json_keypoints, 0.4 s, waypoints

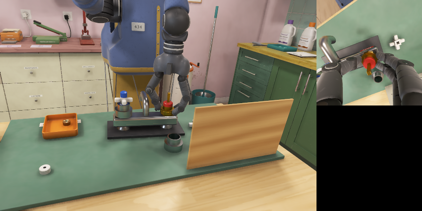R 709 -47 97, 0 -1 -100, 46 89 -1, 37, tips 0 -32 176, 15 27 177, -15 28 178. Base. Camera 1365 -271 410, -88 26 -41, 25 97 6
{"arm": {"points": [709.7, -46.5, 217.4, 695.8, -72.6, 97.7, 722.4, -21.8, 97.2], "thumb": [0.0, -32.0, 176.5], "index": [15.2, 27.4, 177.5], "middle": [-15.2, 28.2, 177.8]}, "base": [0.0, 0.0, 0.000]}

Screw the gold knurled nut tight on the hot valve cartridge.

{"arm": {"points": [710.1, -46.5, 217.1, 696.9, -63.7, 97.2, 722.9, -30.2, 97.1], "thumb": [0.0, -12.0, 169.4], "index": [15.2, 13.8, 173.1], "middle": [-15.2, 13.6, 173.3]}}
